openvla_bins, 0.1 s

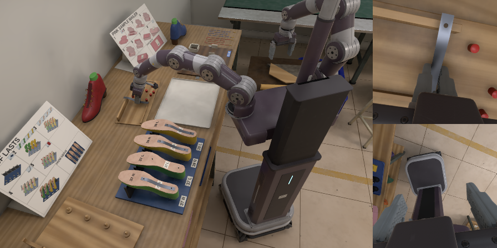R 490 -363 1410, 5 66 75, 97 -21 13, 94. L -280 -136 1552, -21 62 75, 16 -74 65, 13. Base. Camera 1946, -4 -66 -75

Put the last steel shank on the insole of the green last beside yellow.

128 128 128 128 128 128 255 129 123 116 128 128 128 1 128 128 128
